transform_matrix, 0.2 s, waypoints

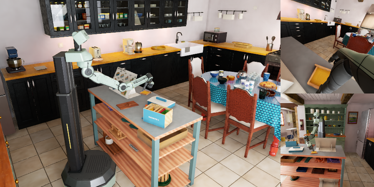R 641 522 72, -35 25 -90, 58 82 1, 74, tips 19 -8 149, 19 120 150, 8 52 90, -13 49 80. Base. Camera 554 -1878 1007, 1 92 -39, 100 -1 -1
matrix: -0.738 0.576 -0.352 0.641 0.517 0.818 0.254 0.522 0.434 0.006 -0.901 0.072; gripper: 0.074; thumb: 0.019 -0.008 0.149; index: 0.019 0.120 0.150; middle: 0.008 0.052 0.090; ring: -0.013 0.049 0.080
base: 0.000 0.000 0.000

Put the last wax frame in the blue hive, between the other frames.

matrix: -0.740 0.579 -0.342 0.640 0.518 0.815 0.260 0.530 0.430 0.015 -0.903 0.059; thumb: 0.019 -0.007 0.149; middle: 0.008 0.052 0.089
base: 0.001 0.000 0.000
